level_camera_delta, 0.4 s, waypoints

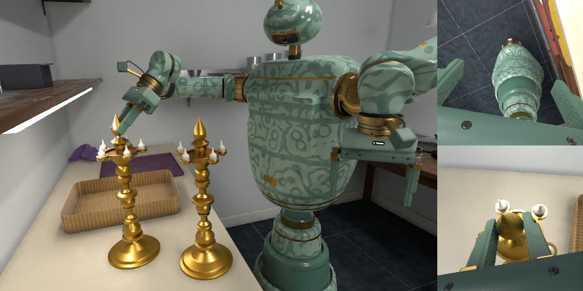R -263 147 680, -55 71 -44, -62 0 78, 31. L 274 239 459, 1 100 1, -93 0 36, 110. Base. Camera 523, -1 28 96, 100 3 0

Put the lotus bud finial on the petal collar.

R501502500500500500470 L500500500
